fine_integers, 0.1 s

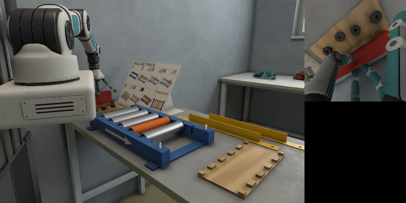R 172 736 91, 0 0 -100, -40 91 0, 20, tips 0 -17 146, 109 -35 133, 11 16 146, -11 15 147, -109 -35 133. Base. Camera 167 -577 378, 25 93 -26, 97 -26 -2
17174,73566,9122,6491,-30713,41,2020,0,-1694,14617,10873,-3538,13289,1118,1580,14636,-1058,1457,14673,-10877,-3537,13287,0,0,0

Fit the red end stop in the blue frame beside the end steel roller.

17175,73571,9119,6491,-30713,41,1278,0,-1294,14617,11259,-3655,12842,918,1180,14636,-758,1057,14673,-11263,-3654,12840,0,0,0
